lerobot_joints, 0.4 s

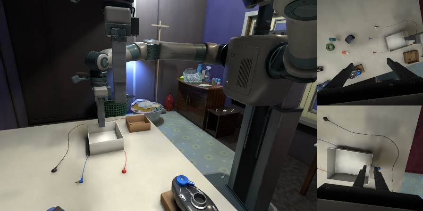R joints 92 5 -102 53 -81 82 -143, 755 -18 54, 0 0 -100, 17 -98 0, 28. L joints 114 37 -102 78 -72 97 -140, 683 282 279, 0 0 -100, 0 -100 0, 128. Torso joints 636. Camera 692 700 383, -24 -91 -33, -97 24 5
{"right_j1.pos": 92.1, "right_j2.pos": 4.7, "right_j3.pos": -102.2, "right_j4.pos": 53.0, "right_j5.pos": -81.3, "right_j6.pos": 81.6, "right_j7.pos": -142.5, "right_grip.pos": 22, "left_j1.pos": 114.0, "left_j2.pos": 37.1, "left_j3.pos": -101.9, "left_j4.pos": 78.5, "left_j5.pos": -72.1, "left_j6.pos": 96.5, "left_j7.pos": -139.6, "left_grip.pos": 100, "t1.pos": 636.1}

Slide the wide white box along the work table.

{"right_j1.pos": 90.8, "right_j2.pos": 4.5, "right_j3.pos": -102.6, "right_j4.pos": 52.5, "right_j5.pos": -81.9, "right_j6.pos": 80.6, "right_j7.pos": -142.7, "right_grip.pos": 17, "left_j1.pos": 114.1, "left_j2.pos": 37.2, "left_j3.pos": -101.9, "left_j4.pos": 78.5, "left_j5.pos": -72.1, "left_j6.pos": 96.5, "left_j7.pos": -139.6, "left_grip.pos": 100, "t1.pos": 636.2}
